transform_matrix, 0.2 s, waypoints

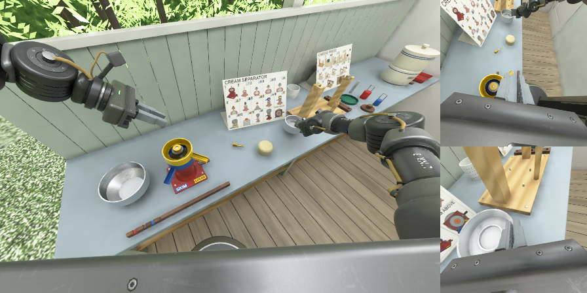R 745 -538 843, 66 -48 -58, -58 -81 1, 5. L 445 146 1177, 22 -68 -70, -95 -32 1, 17. Base. Camera 127 -4 1446, 62 -3 -78, -5 -100 0
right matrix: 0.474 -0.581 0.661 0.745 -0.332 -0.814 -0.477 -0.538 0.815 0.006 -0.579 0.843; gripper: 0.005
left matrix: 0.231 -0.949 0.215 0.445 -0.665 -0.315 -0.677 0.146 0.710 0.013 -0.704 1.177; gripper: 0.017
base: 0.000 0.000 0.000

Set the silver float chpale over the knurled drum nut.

right matrix: 0.527 -0.405 0.747 0.711 -0.233 -0.914 -0.332 -0.460 0.817 0.001 -0.576 0.905; gripper: 0.000
left matrix: 0.236 -0.949 0.209 0.443 -0.662 -0.314 -0.681 0.146 0.712 0.022 -0.702 1.178
base: 0.000 0.000 -0.001
